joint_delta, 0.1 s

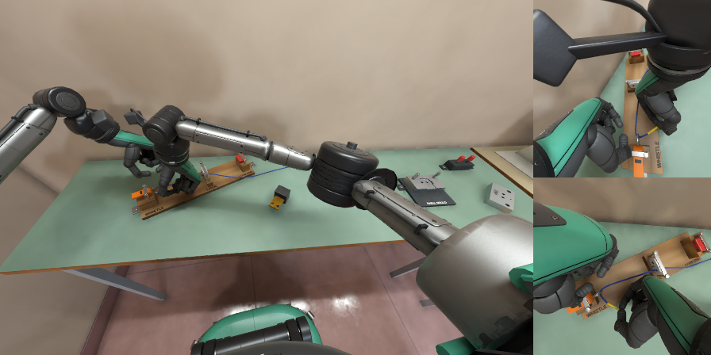R joints 78 0 -74 74 66 -88 111, 469 173 55, -41 52 -75, 63 -43 -65, 0, tips 17 38 107, 20 52 108, 6 45 63, -10 42 56, -22 42 51. L joints 61 45 -41 88 78 -89 -7, 530 213 82, -36 2 -93, -70 66 28, 4, tips 17 -33 107, 18 -61 108, 7 -43 75, -10 -40 66, -21 -39 60. Torso joints 214. Base. Head -11 40. Camera 152 -16 459, 64 -15 -76, -19 -98 3

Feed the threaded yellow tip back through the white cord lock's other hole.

R519506481513483504414501t501505497i501495497m500500500r500500501l500500500 L425549549587482591582499t500500500i500500500m500500499r500500500l500500500 B500500500 E501500
